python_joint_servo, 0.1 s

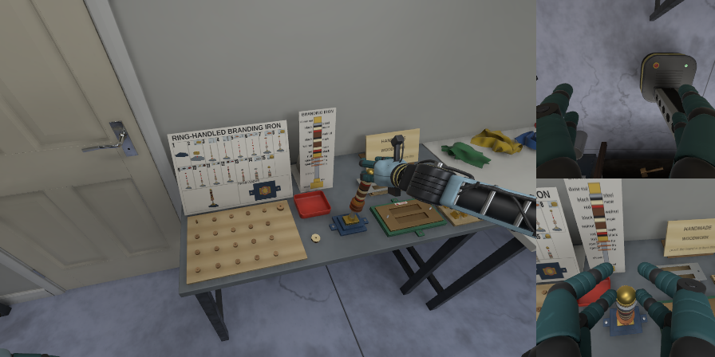R joints 32 83 -52 111 22 -34 158, 570 -408 1062, 84 -7 -54, -8 -100 1, 26, tips 19 -21 131, 19 21 131, -19 19 133, -19 -18 133. L joints 85 114 -106 143 -105 76 -59, 251 370 1009, 0 0 -100, 0 -100 0, 112, tips 19 66 131, 19 -66 131, -19 -66 131, -19 66 131. Torso joints 821. Base. Head -12 45. Camera 131 -16 1524, 69 -15 -71, -21 -98 0
right.servo_j([0.559, 1.444, -0.905, 1.945, 0.392, -0.601, 2.751])
right.gripper.move(0.026)
right.move_thumb(0.019, -0.021, 0.131)
right.move_index(0.019, 0.021, 0.131)
right.move_middle(-0.019, 0.019, 0.133)
right.move_ring(-0.019, -0.018, 0.133)
left.servo_j([1.484, 1.985, -1.846, 2.500, -1.837, 1.334, -1.028])
left.gripper.move(0.112)
left.move_thumb(0.019, 0.066, 0.131)
left.move_index(0.019, -0.066, 0.131)
left.move_middle(-0.019, -0.066, 0.131)
left.move_ring(-0.019, 0.066, 0.131)
torso.move(0.821)
base.move(0.000, 0.000, 0.000)
head.move(-0.208, 0.784)

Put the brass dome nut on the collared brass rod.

right.servo_j([0.559, 1.445, -0.905, 1.941, 0.395, -0.595, 2.745])
right.move_middle(-0.019, 0.017, 0.132)
right.move_ring(-0.019, -0.016, 0.131)
left.servo_j([1.485, 1.984, -1.845, 2.501, -1.837, 1.334, -1.027])
